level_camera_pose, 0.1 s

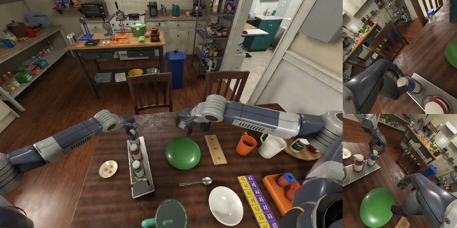R 57 488 388, 0 100 0, -56 0 83, 56, tips 16 11 125, 24 83 126, 6 82 126, -10 40 66, -22 39 59. L -221 593 453, -1 100 0, -16 0 -99, 23, tips 19 -26 124, 23 -64 125, 5 -64 125, -10 -43 56, -22 -42 51. Base. Camera 777, 0 71 70, 100 0 0
R514622347500600500444500583056t500500500i500500500m500500500r500500500l500500500 L445648363499600500484500401023t500500500i500500500m500500500r500500500l500500500 B500500500

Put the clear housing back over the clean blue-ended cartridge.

Ri500501500 L445649363500600500456500410008t499459481i497524491m500519491
